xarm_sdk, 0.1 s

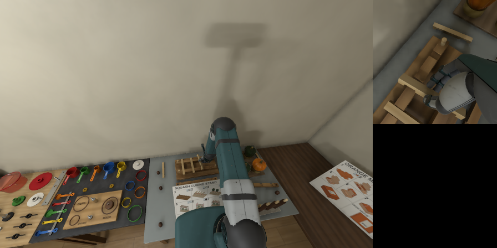R 564 4 97, 24 59 -77, 15 -81 -57, 12, tips 16 35 123, 24 62 125, 6 62 124. Base. Camera 23 166 1033, 73 -6 -68, -8 -100 0
arm.set_servo_cartesian([564.5, 4.3, 96.8, -143.5, -16.4, -1.5])
arm.set_gripper_position(107)
arm.move_thumb(15.8, 35.1, 123.0)
arm.move_index(23.8, 62.5, 124.8)
arm.move_middle(6.4, 61.9, 124.5)
base.move(0.0, 0.0, 0.0)

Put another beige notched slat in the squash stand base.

arm.set_servo_cartesian([565.2, -1.7, 91.7, -143.0, -15.4, -3.6])
arm.set_gripper_position(0)
arm.move_thumb(15.9, 41.1, 121.1)
arm.move_index(23.3, 59.1, 123.9)
arm.move_middle(6.1, 59.1, 122.8)
